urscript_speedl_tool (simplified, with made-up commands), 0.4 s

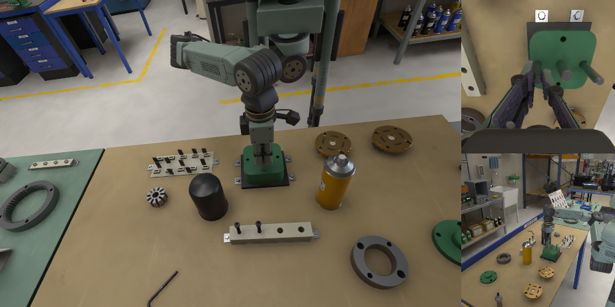R 14 484 399, 0 100 -1, 2 1 100, 10. Base. Camera 600, -11 75 65, 99 15 0

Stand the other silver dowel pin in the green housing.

speedl(in_tool([0.000, 0.000, -0.025, 0.00, 0.00, 0.00]), a=5)
rq_move(201)
set_base([0.000, 0.000, 0.000])
